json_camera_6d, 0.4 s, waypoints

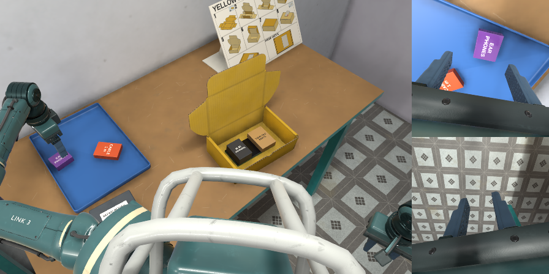R 410 274 784, 1 61 79, -83 -43 35, 35. L -452 23 981, 1 62 79, -73 -53 43, 82. Base. Camera 879, -1 -63 -78
{"right": {"position": [0.410, 0.274, 0.784], "rotation": [-0.557, 0.659, -0.505, -0.830, -0.434, 0.350], "gripper": 0.035}, "left": {"position": [-0.452, 0.023, 0.981], "rotation": [-0.681, 0.579, -0.449, -0.732, -0.531, 0.426], "gripper": 0.082}, "base": [0.000, 0.000, 0.000]}

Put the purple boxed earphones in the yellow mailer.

{"right": {"position": [0.410, 0.274, 0.783], "rotation": [-0.558, 0.659, -0.505, -0.830, -0.434, 0.350], "gripper": 0.035}, "left": {"position": [-0.464, 0.030, 0.993], "rotation": [-0.674, 0.576, -0.462, -0.738, -0.534, 0.412], "gripper": 0.082}, "base": [0.000, 0.000, 0.000]}
